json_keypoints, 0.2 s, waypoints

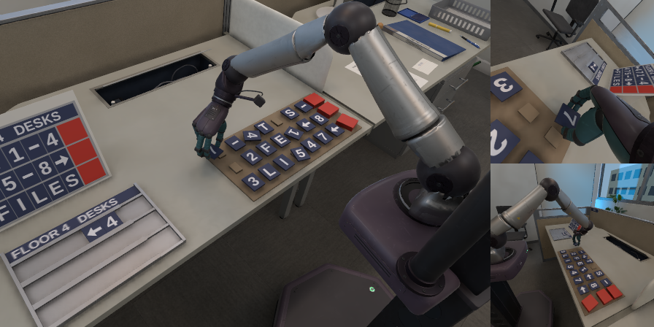R 526 302 56, 0 0 -100, -43 90 0, 39, tips 15 19 124, 23 73 126, 6 74 125, -9 41 58, -21 40 52. Base. Camera -141 657 794, 56 -41 -72, -49 -86 10
{"arm": {"points": [526.4, 301.9, 175.7, 539.1, 275.5, 55.6, 513.3, 329.1, 55.8], "thumb": [15.2, 19.1, 124.3], "index": [23.3, 73.5, 125.6], "middle": [6.3, 73.7, 125.4], "ring": [-9.4, 40.8, 57.6], "little": [-21.1, 40.1, 52.1]}, "base": [0.0, 0.0, 0.000]}

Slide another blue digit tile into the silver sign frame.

{"arm": {"points": [510.4, 359.3, 181.9, 518.7, 339.1, 61.9, 501.4, 379.9, 62.0], "thumb": [16.2, 28.7, 123.3], "index": [23.1, 67.9, 124.6], "middle": [6.1, 69.1, 124.3], "ring": [-10.4, 41.7, 56.7], "little": [-21.1, 41.0, 51.2]}, "base": [-0.1, -0.1, 0.000]}
